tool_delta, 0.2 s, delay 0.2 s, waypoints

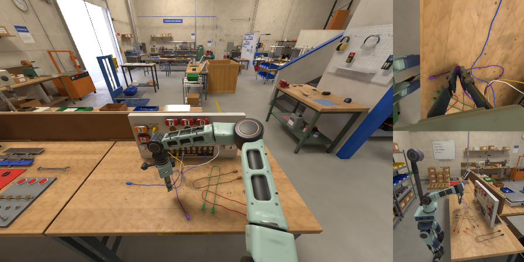R -144 623 407, 6 100 -5, -46 7 88, 13. Base. Head 0 34. Camera 728, 0 56 83, 100 0 0

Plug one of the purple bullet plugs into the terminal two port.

R526551488481536587487 B500500500
